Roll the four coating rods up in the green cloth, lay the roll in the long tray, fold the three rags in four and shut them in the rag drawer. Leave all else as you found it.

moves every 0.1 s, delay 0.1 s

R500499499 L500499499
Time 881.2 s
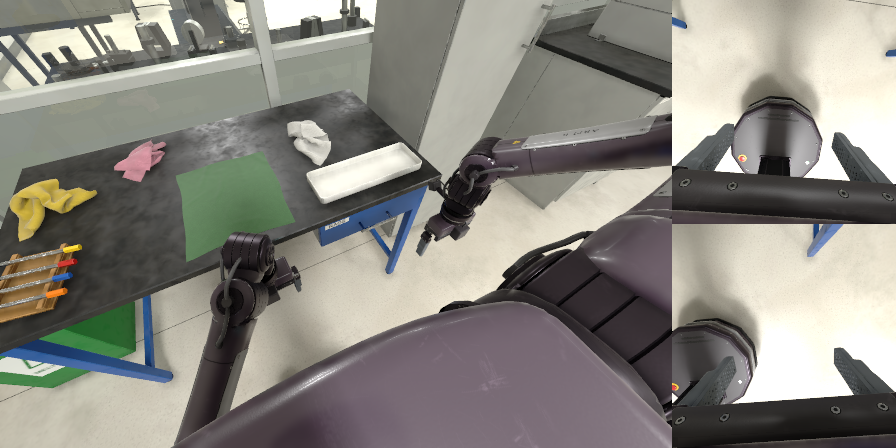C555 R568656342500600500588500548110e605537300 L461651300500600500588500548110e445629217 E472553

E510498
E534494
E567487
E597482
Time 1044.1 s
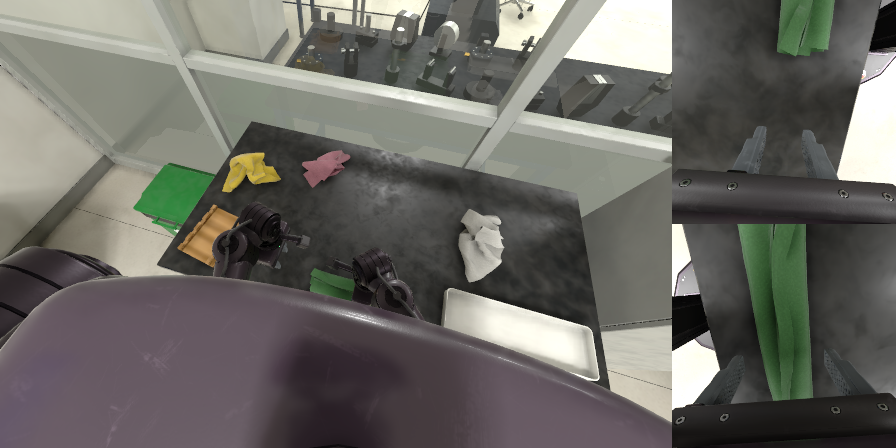C564 R516685288500600500528500596089e560626209 L458675309500600500471500404039e448622221 E515562

R498511499
R499510499
R499509500
R500507500
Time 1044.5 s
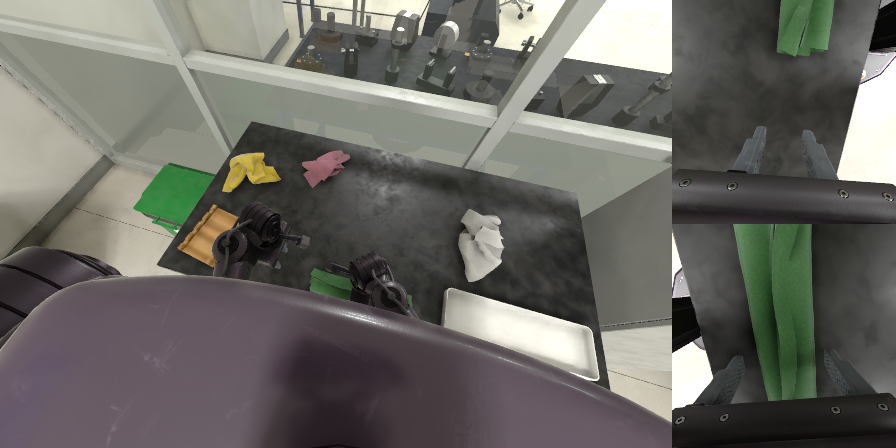C564 R515691288500600500528500596089e559626210 L458675309500600500471500404039e448622221 E515562

R500504499
R500502499
hold
R500500499
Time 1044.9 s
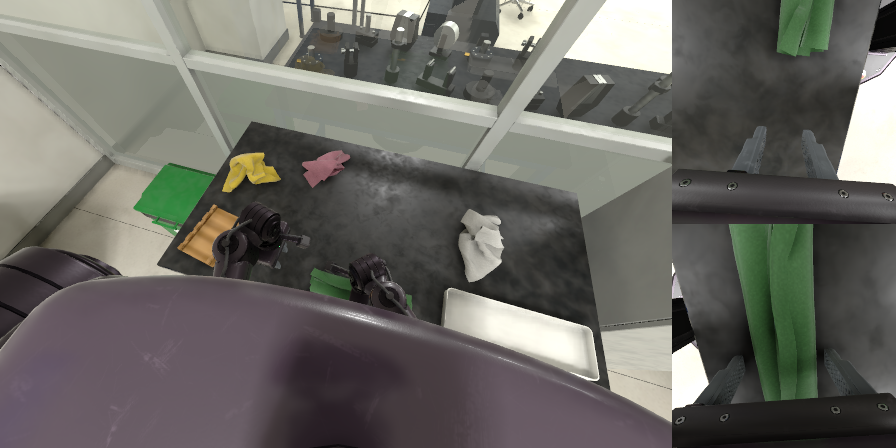C564 R514693288500600500528500596089e559626210 L458675309500600500471500404039e448622221 E515562

hold
hold
R500499499500500500484
hold
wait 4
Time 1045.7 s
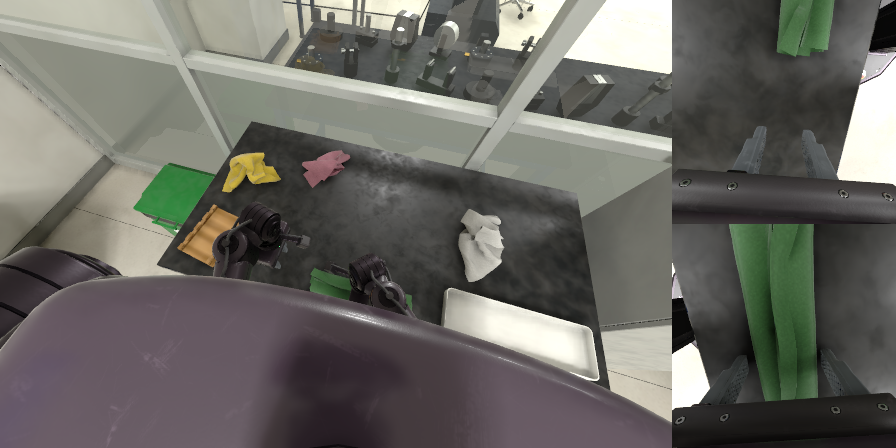C564 R514693288500600500528500596074e559626210 L458675309500600500471500404039e448622221 E515562

hold
hold
R500500499500500500486
hold
hold
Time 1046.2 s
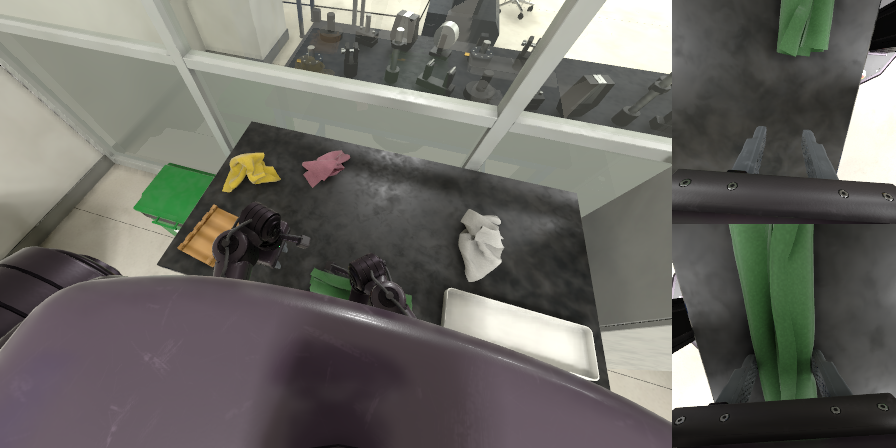C564 R514693288500600500528500596059e559626210 L458675309500600500471500404039e448622221 E515562

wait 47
R501499499500500500490
R501499499500500500490
R500500499500500500490
R500500499500500500490
hold
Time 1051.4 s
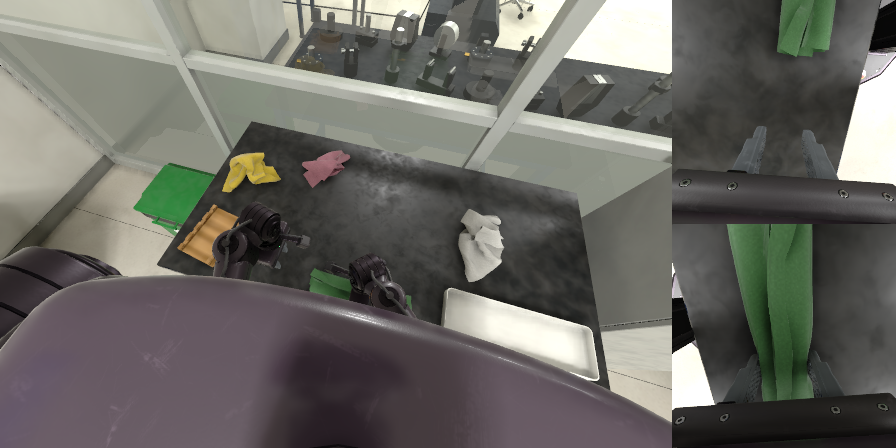C564 R514693288500600500528500596049e559626210 L458675309500600500471500404039e448622221 E515562

hold
hold
hold
R500500499500500500490
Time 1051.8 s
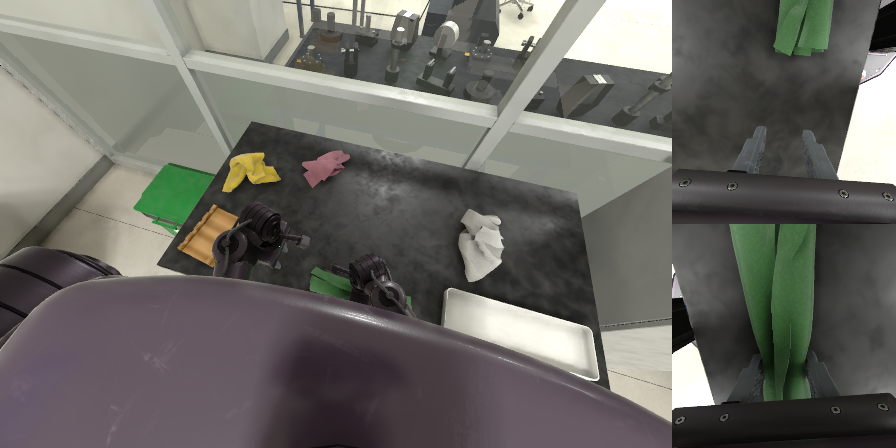C564 R515693288500600500528500596044e559626210 L458675309500600500471500404039e448622221 E515562

R500500499500500500490
R500499499500500500494
hold
hold
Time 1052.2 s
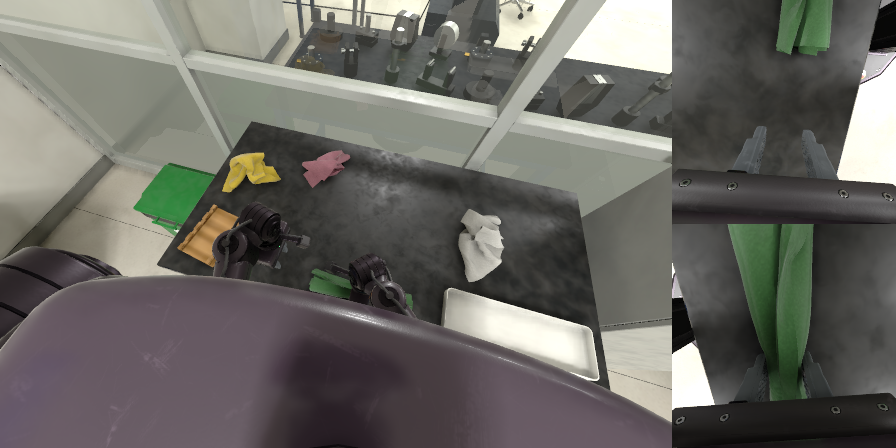C564 R514693288500600500528500596035e559626210 L458675309500600500471500404039e448622221 E515562

hold
hold
hold
R500500499501500500490
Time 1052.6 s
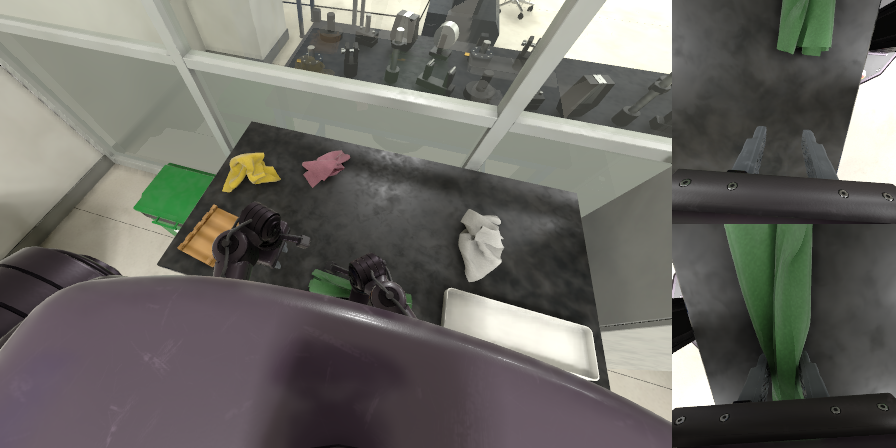C564 R514693288500600500528500596030e559626210 L458675309500600500471500404039e448622221 E515562

R500500499500500500490
R500500499500500500490
hold
hold
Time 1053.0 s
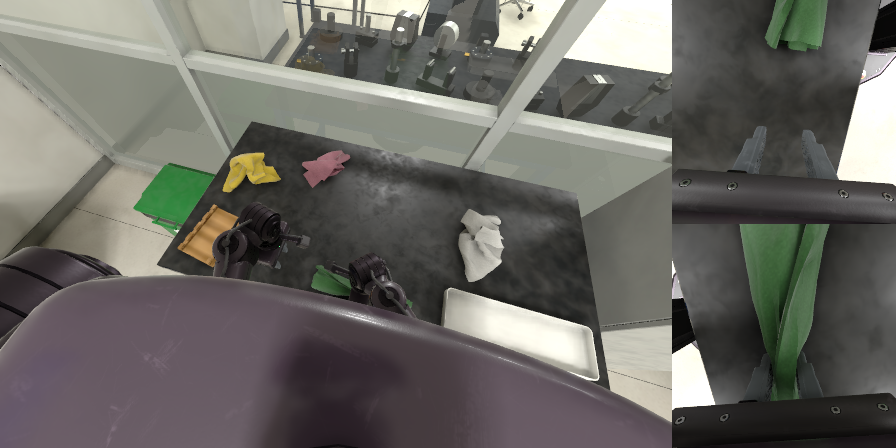C564 R514693288500600500528500596023e559626210 L458675309500600500471500404039e448622221 E515562

hold
R501501499500500500490
hold
hold
hold
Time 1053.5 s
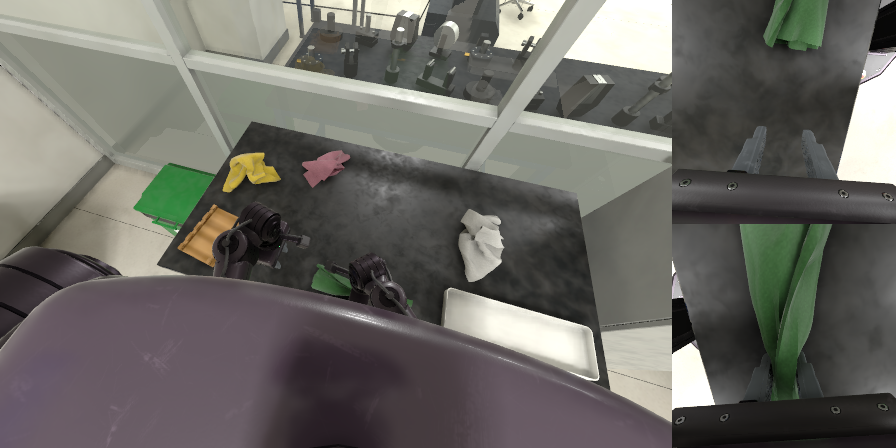C564 R514693288500600500528500596022e559626210 L458675309500600500471500404039e448622222 E515562

hold
R500500499
R500499499
R501496499
R500492499
R500489499
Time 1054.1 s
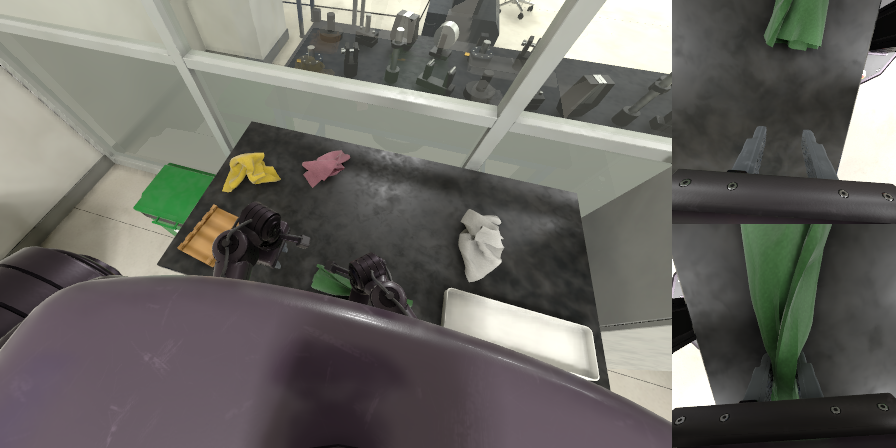C564 R515692288500600500528500596022e559626210 L458675309500600500471500404039e448622221 E515562

R500486499500500500490
R500486499500501500492
R500485500500500500493
R502484499500500500494
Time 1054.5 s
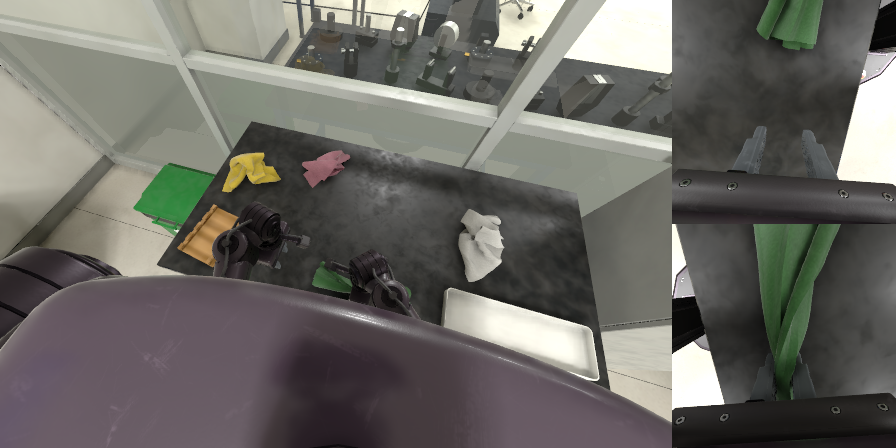C564 R514687288500600500529500596012e560626210 L458675309500600500471500404039e448622221 E515562

R503483499500500500494
R506481498
R509480498
R511481497
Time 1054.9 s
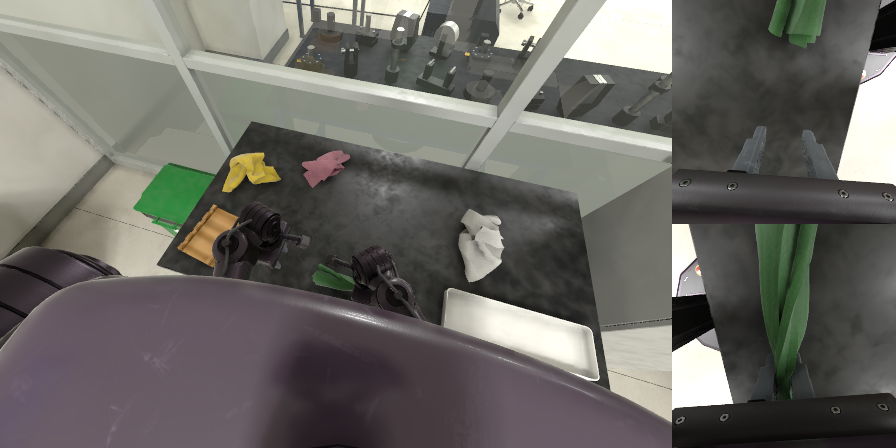C564 R516680288500600500528500596012e560626209 L458675309500600500471500404039e448622221 E515562

R510484497
R507488498
R505492498
R502495499
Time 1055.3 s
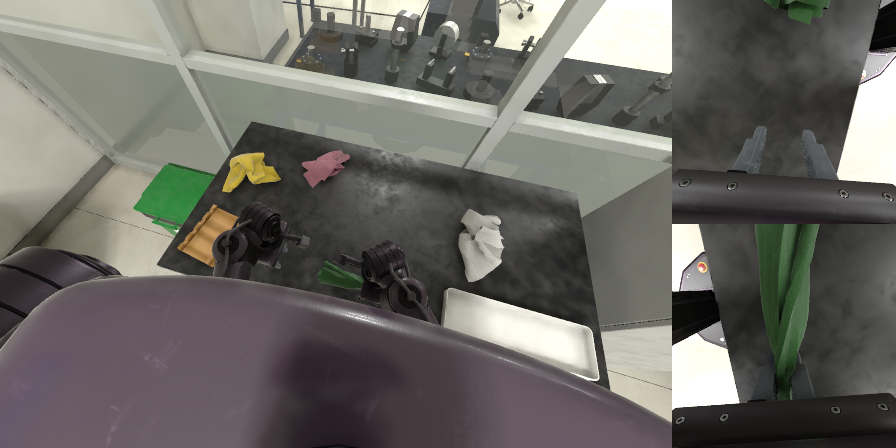C564 R520674287500600500528500596012e560625206 L458675309500600500471500404039e448622221 E515562

hold
hold
hold
hold
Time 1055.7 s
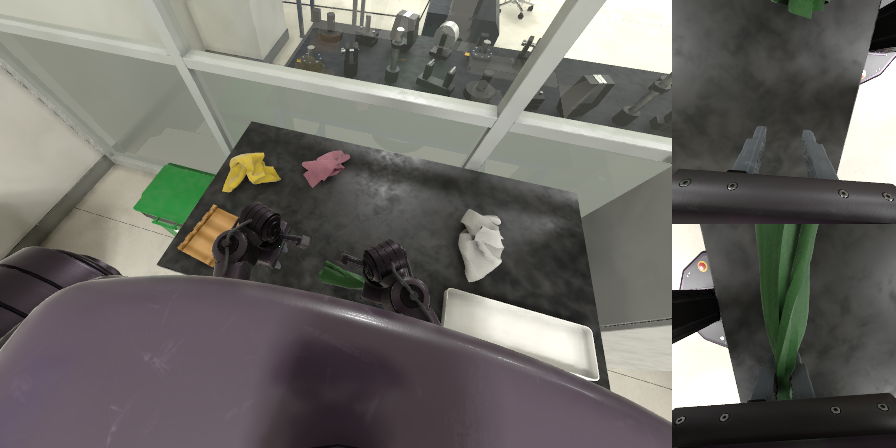C564 R521673287500600500528500596012e561625206 L458675309500600500471500404039e448622221 E515562

hold
R503498499
R506497498
R511496497
R517495496
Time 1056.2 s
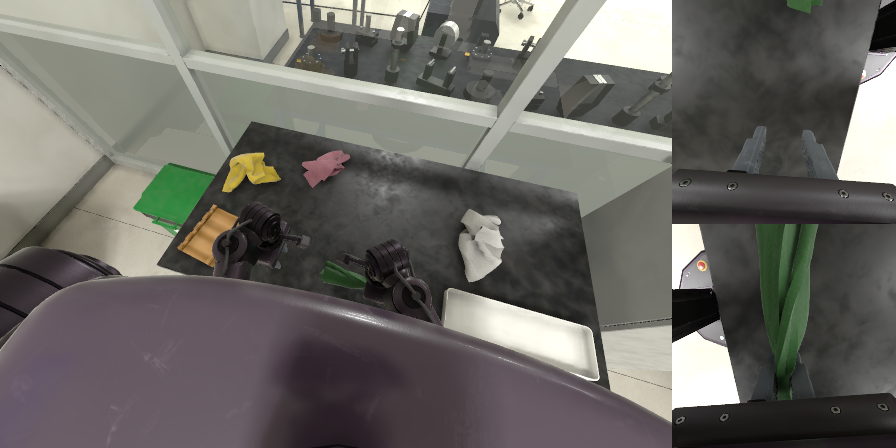C564 R522673287500600500528500596012e561625205 L458675309500600500471500404039e448622221 E515562

R522493496
R525493495
R527494495
R528495494
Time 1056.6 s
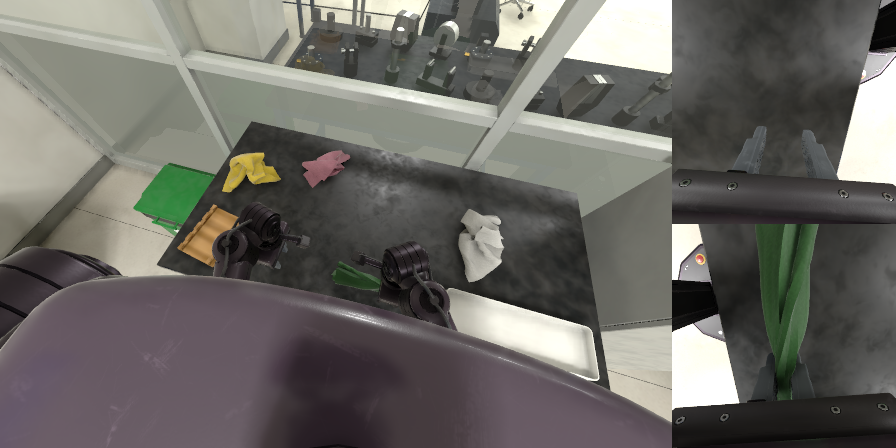C564 R531671285500600500528500596012e560624200 L458675309500600500471500404039e448622221 E515562

R530496493
R531498492
R534498492
R536498491
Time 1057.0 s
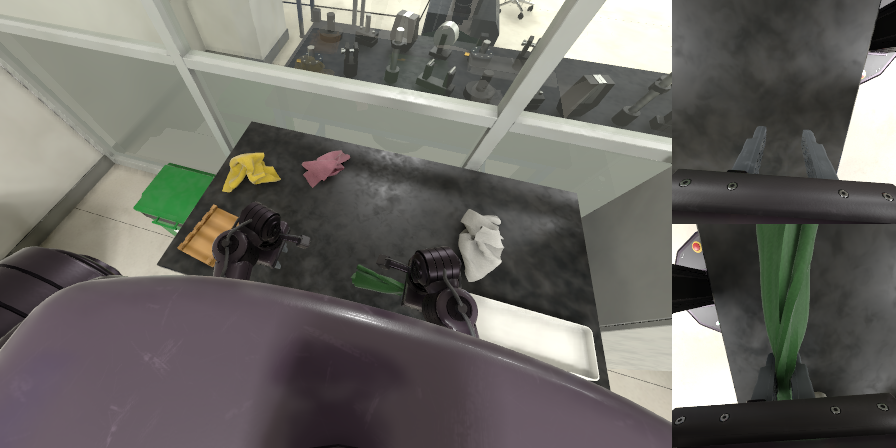C564 R546670282500600500528501596012e555621192 L458675309500600500471500404039e448622221 E515562

R539498490
R541499489
R542499488
R544498489
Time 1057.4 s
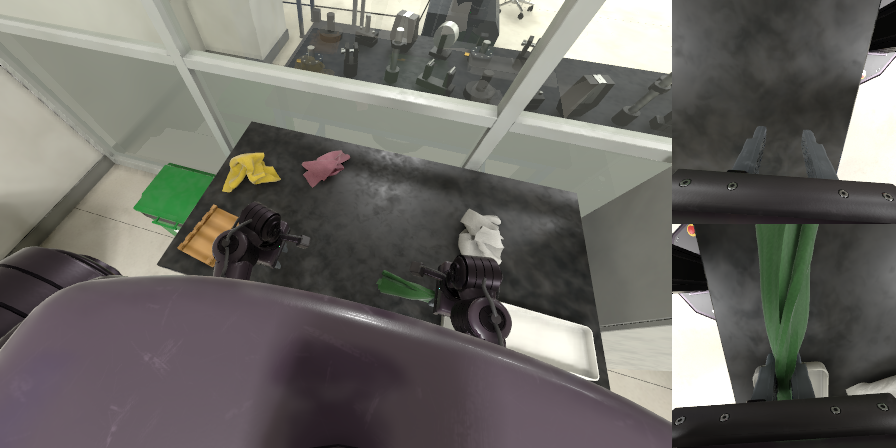C564 R562670279499600500528500596012e547620190 L458675309500600500471500404039e447622222 E515562

R544498489
R543498489
R542498489
R541499489e497505519
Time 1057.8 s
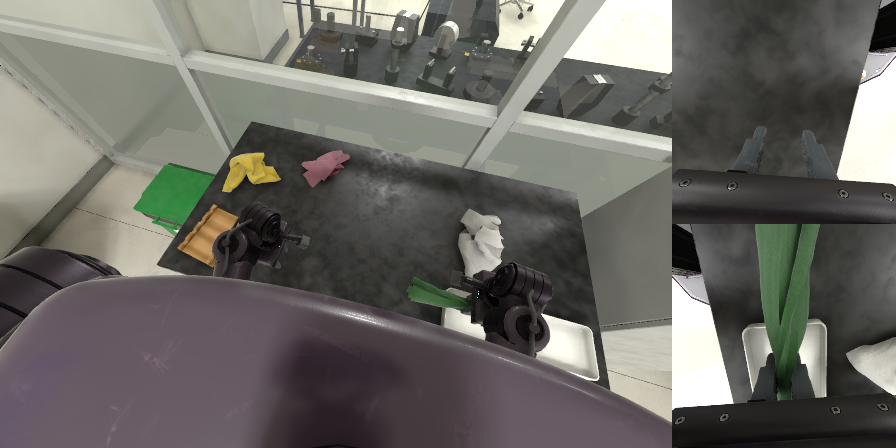C564 R581670274499600500528500596012e538621195 L458675309500600500471500404039e447622222 E515562

R538499490e502506519
R535499491e504506519
R531499492e506506517
R528499493e508505515
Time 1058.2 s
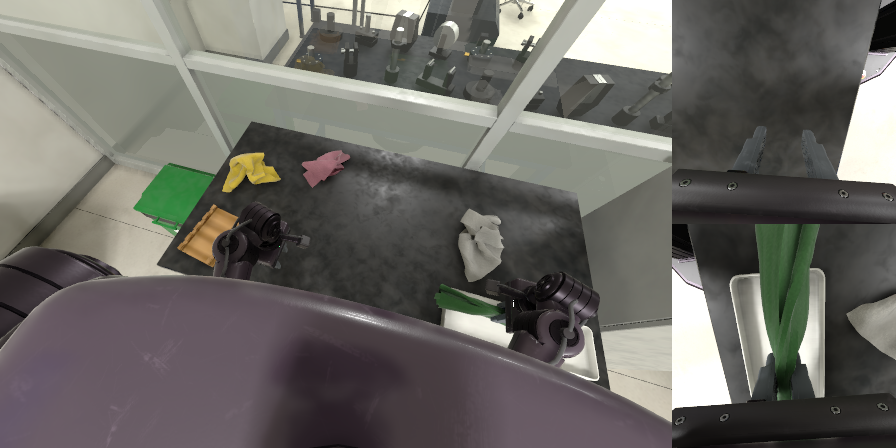C564 R599671270500600500528500596012e537623204 L458675309500600500471500404039e447622221 E515562

R524501494
R522504494
R520507494
R518509495
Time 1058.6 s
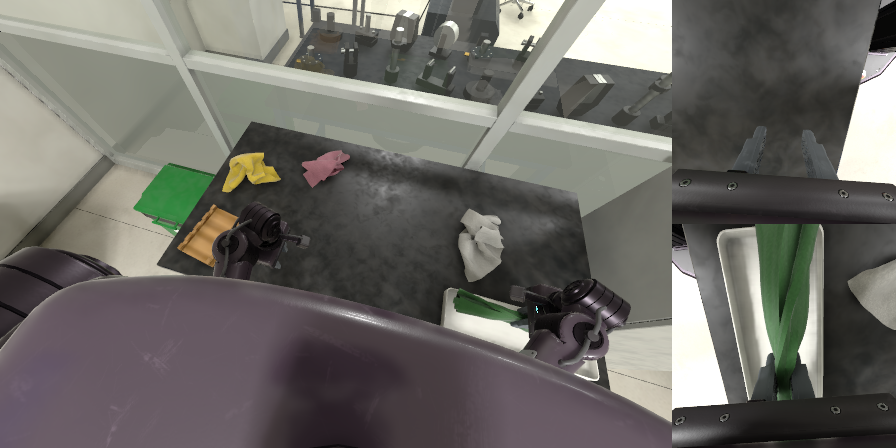C564 R610672267500600500528500596012e540625210 L458675309500600500471500404039e447622221 E515562

R514510496
R511509497
R507506498
R504502499
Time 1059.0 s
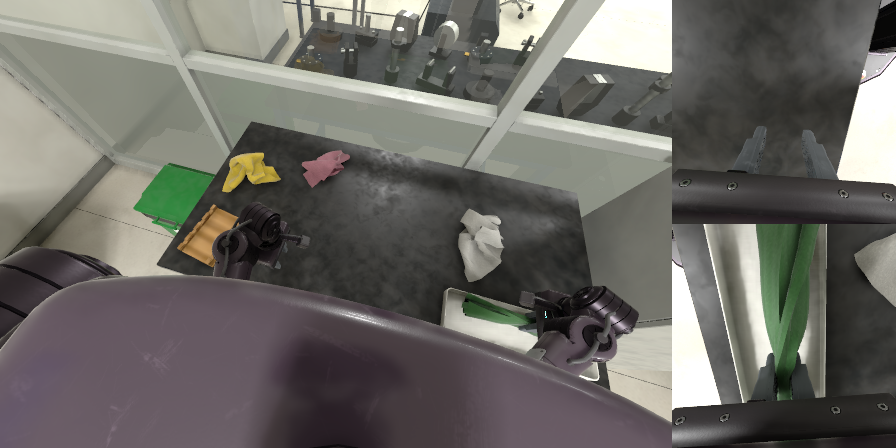C564 R617677265500600500528501596012e543626214 L458675309500600500471500404039e447622221 E515562

hold
R499498499
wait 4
R498497499
hold
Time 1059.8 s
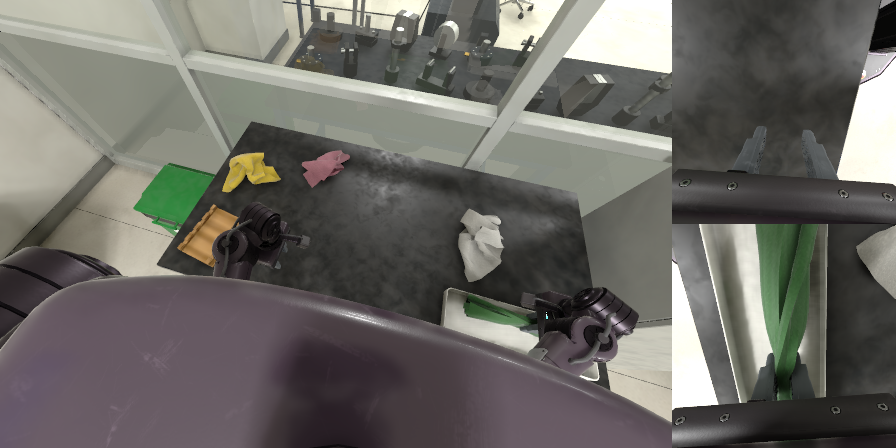C564 R618679265500600500528500596012e543626214 L458675309500600500471500404039e447622221 E515562

hold
hold
R499499500
R499501500
R499502499
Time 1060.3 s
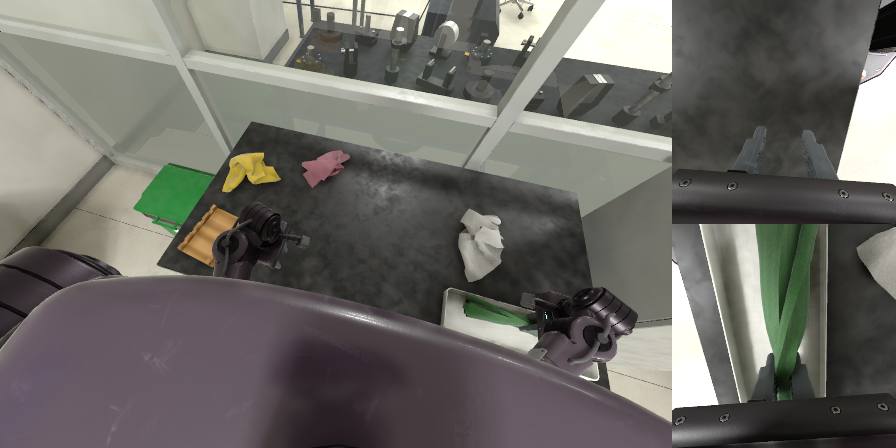C564 R618679265500600500528500596012e543626214 L458675309500600500471500404039e447622221 E515562

R499502499
R499502499
R499502499
R499502499
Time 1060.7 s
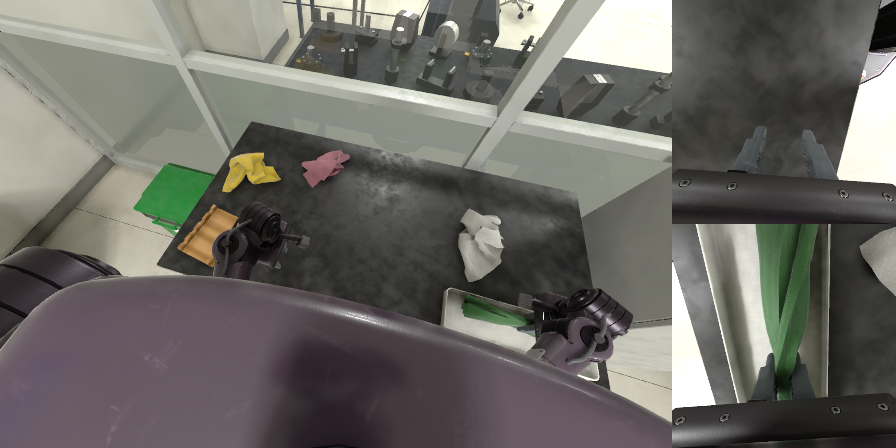C564 R618681265500600500528500596012e543626214 L458675309500600500471500404039e447622221 E515562

R499502500
R499502500
R500502499
R500502499
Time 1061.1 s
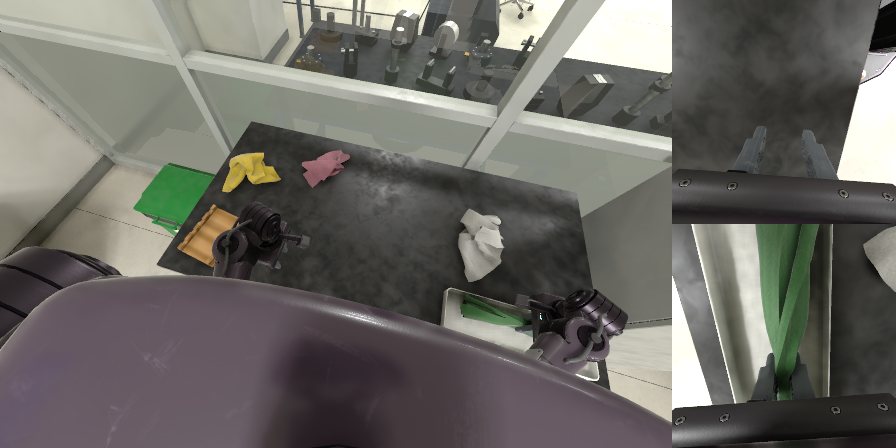C564 R618683265500600500528500596012e543626214 L458675309500600500471500404039e447622221 E515562

R499502500
R499502500
R499502499
R499502499
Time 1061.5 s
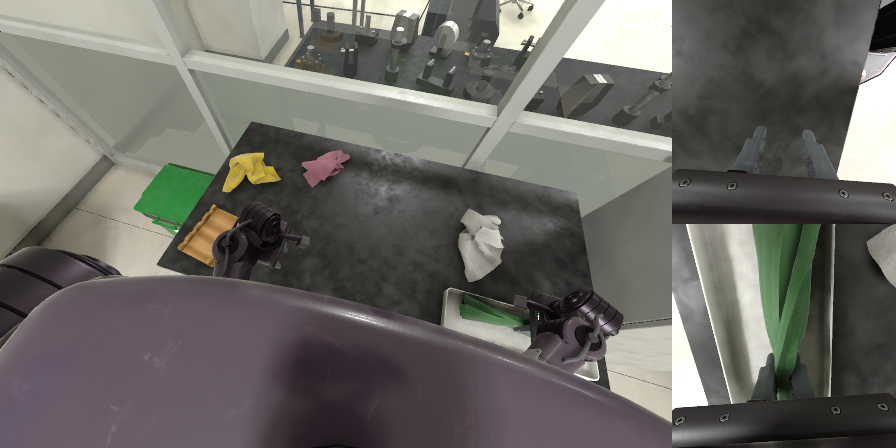C564 R618685265500600500528500596012e544626214 L458675309500600500471500404039e447622221 E515562

R499502499
R499502499
R499502499
R499503499
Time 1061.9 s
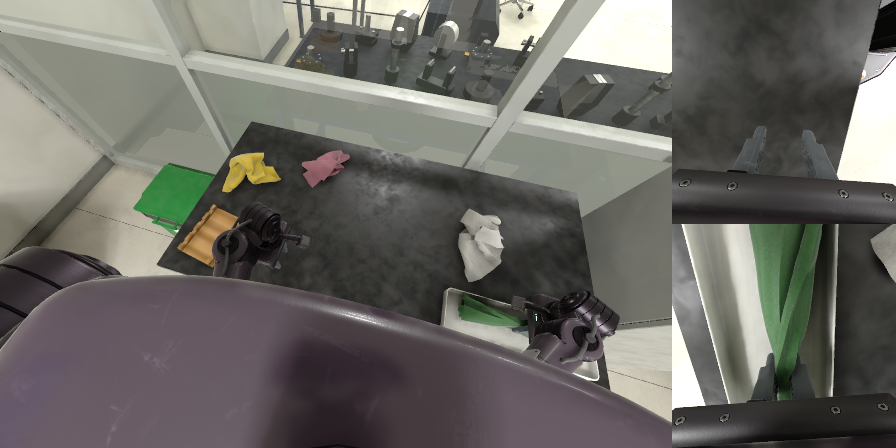C564 R618686265500600500528500596012e544626214 L458675309500600500471500404039e447622221 E515562

R499498499
hold
hold
hold
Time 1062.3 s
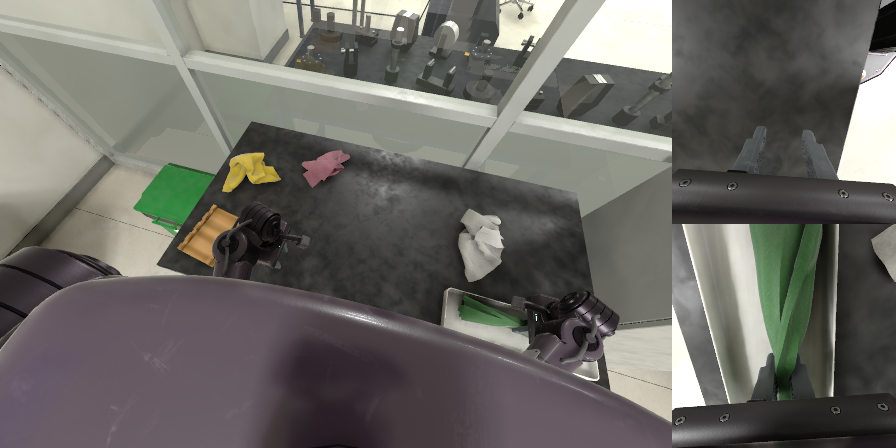C564 R618686265500600500528500596012e544626214 L458675309500600500471500404039e447622221 E515562

hold
hold
hold
hold
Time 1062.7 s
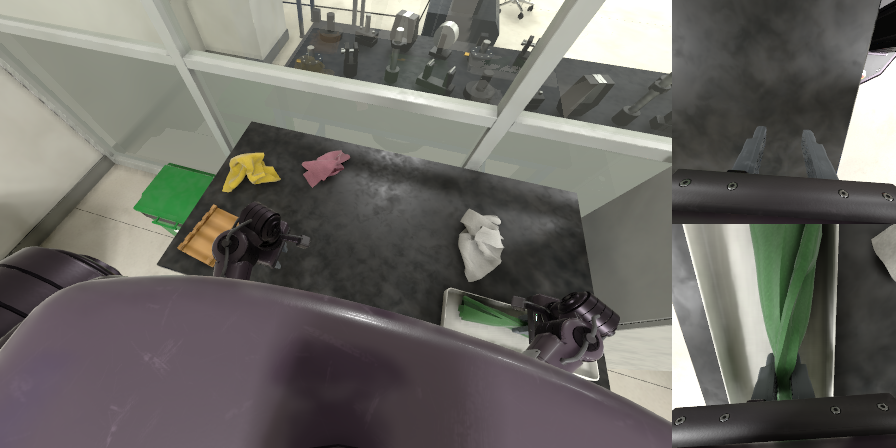C564 R618686265500600500529500596012e544626214 L458675309500600500471500404039e447622221 E515562

hold
hold
hold
hold
hold
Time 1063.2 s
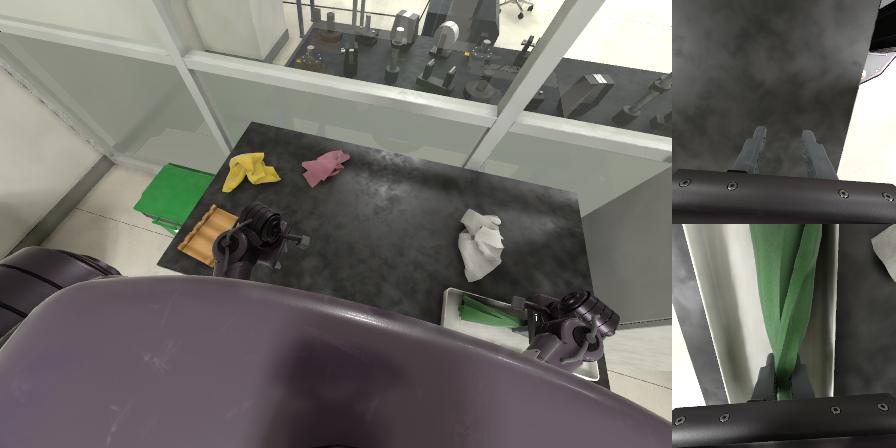C564 R618686265500600500528500596012e544626214 L458675309500600500471500404039e447622221 E515562

hold
Re502501506
hold
Re504501507
hold
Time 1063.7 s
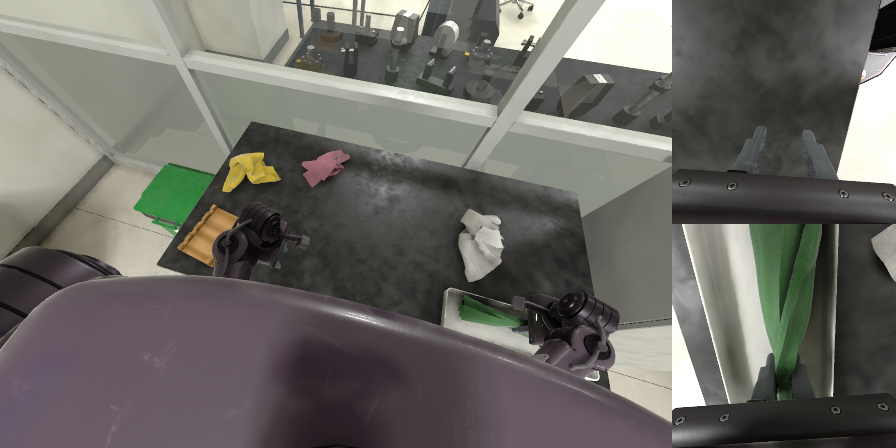C564 R618686265500600500528500596012e544626215 L458675309500600500471500404039e447622221 E515562

Re506501507
Re508501508
Re509501507
R499498500e509500508
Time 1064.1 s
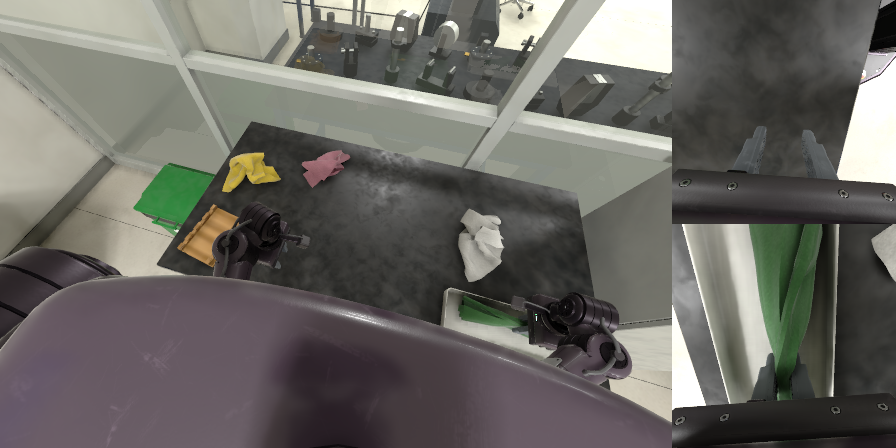C564 R618686265500600500529500596012e547627217 L458675309500600500471500404039e447622221 E515562

Re510501508
R499498499501500500500
R499498499502500500500
R498499498503500500500
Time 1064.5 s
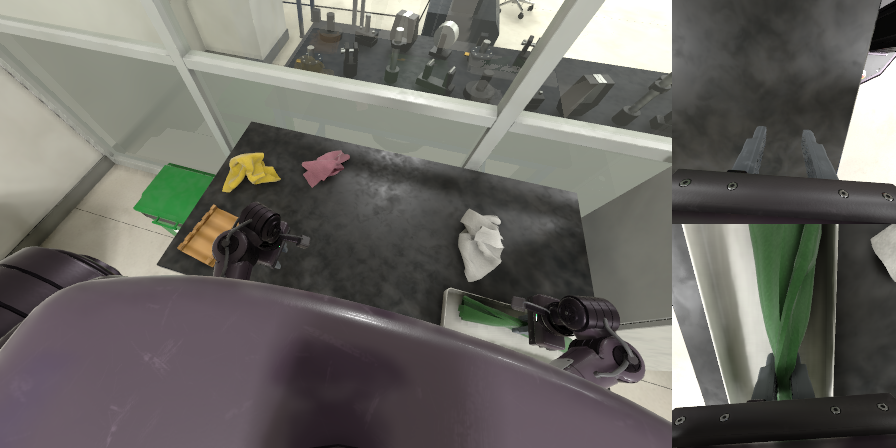C564 R618686265500600500529499596012e550627219 L458675309500600500471500404039e447622221 E515562

R498499497504500499500
R498500496506500498500
R498501496508500498500e500499482
R497501495508500498500e499499481
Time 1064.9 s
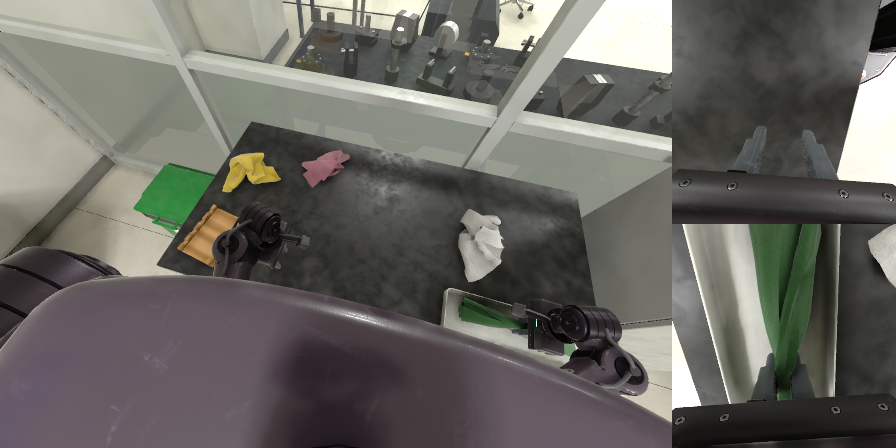C564 R618687264502600508529491595012e548627216 L458675309500600500471500404039e447622221 E515562

R498501495508500498500e496498481
R499501496508500498500
R498501496508500498500
R497501495508500498500e496495478
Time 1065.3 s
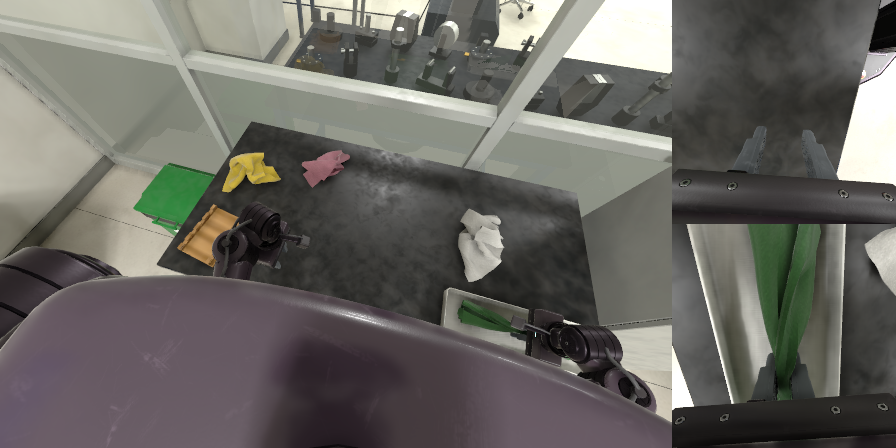C564 R617688263505598521528479594012e547626208 L458675309500600500471500404039e447622222 E515562

R497503495508500498500
R498504495507500498500
R498505494506500499500
R498505495505500499500
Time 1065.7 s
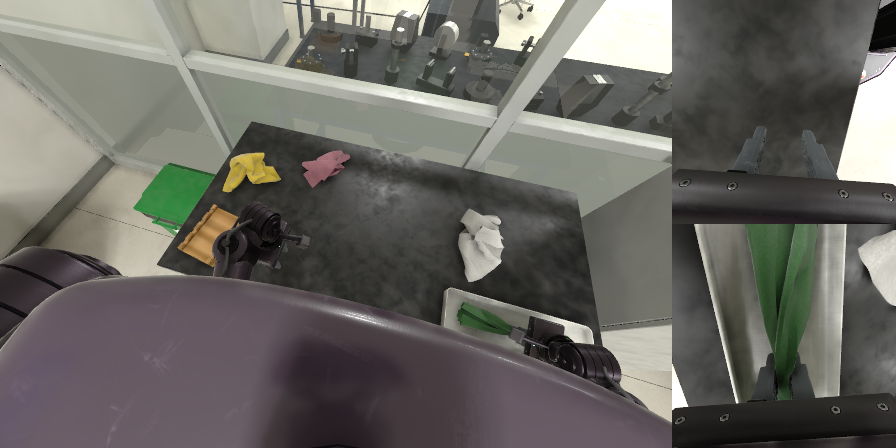C563 R617688262509594533527466590012e545623200 L458675309500600500471500404039e448622222 E515562

R499505496503500500500
R499505497
R499504498500500501500
R499504498
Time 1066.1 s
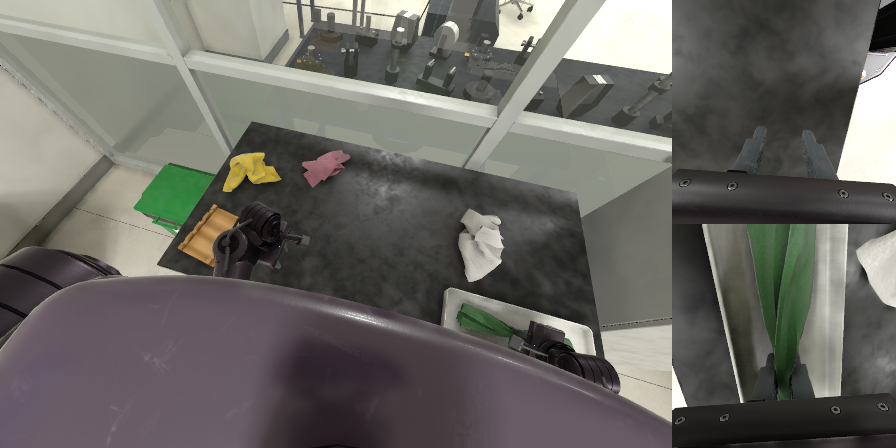C563 R617688261510592537526461588012e543622198 L458675309500600500471500404039e448622222 E515562

hold
hold
R500499499500500500500
hold
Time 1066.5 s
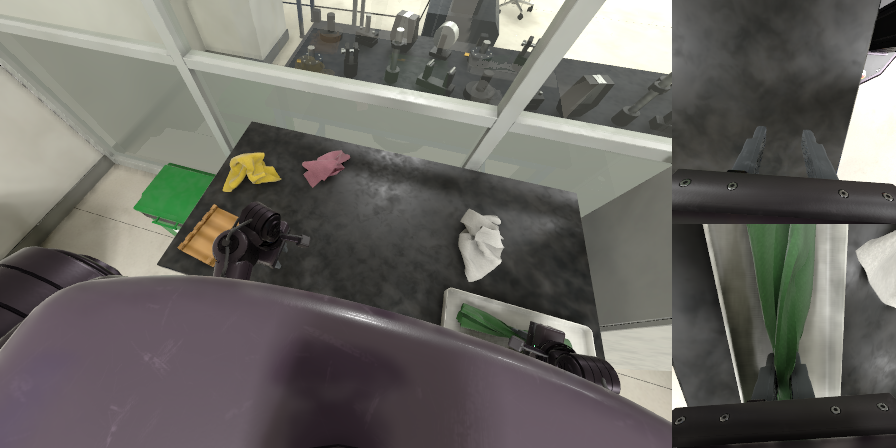C564 R617688261510592538526461588012e542622197 L458675309500600500471500404039e448622222 E515562

hold
hold
R499498499
hold
